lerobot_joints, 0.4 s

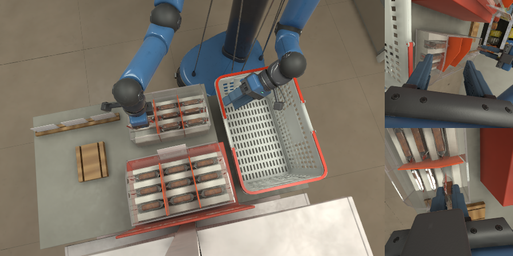R joints -13 48 65 2 -110 -116, 677 -74 339, 5 4 -100, 77 64 6, 15. L joints 12 -4 136 38 -92 -134, 483 161 368, 61 -50 -61, 38 -50 78, 56. Torso joints 601. Base. Camera 828 198 1210, -23 -13 -96, -48 88 0
{"right_j1.pos": -12.7, "right_j2.pos": 48.0, "right_j3.pos": 65.3, "right_j4.pos": 1.8, "right_j5.pos": -110.1, "right_j6.pos": -116.3, "right_grip.pos": 16, "left_j1.pos": 12.1, "left_j2.pos": -4.1, "left_j3.pos": 136.0, "left_j4.pos": 38.1, "left_j5.pos": -92.5, "left_j6.pos": -133.9, "left_grip.pos": 60, "t1.pos": 601.1, "forward.pos": 0.0, "left.pos": 0.0, "turn_left.pos": 0.0}

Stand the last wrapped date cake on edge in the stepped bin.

{"right_j1.pos": -12.7, "right_j2.pos": 46.3, "right_j3.pos": 62.1, "right_j4.pos": 1.8, "right_j5.pos": -105.1, "right_j6.pos": -116.5, "right_grip.pos": 15, "left_j1.pos": 12.1, "left_j2.pos": -4.1, "left_j3.pos": 136.0, "left_j4.pos": 38.1, "left_j5.pos": -92.5, "left_j6.pos": -133.9, "left_grip.pos": 60, "t1.pos": 601.0, "forward.pos": -0.1, "left.pos": 0.0, "turn_left.pos": 0.0}
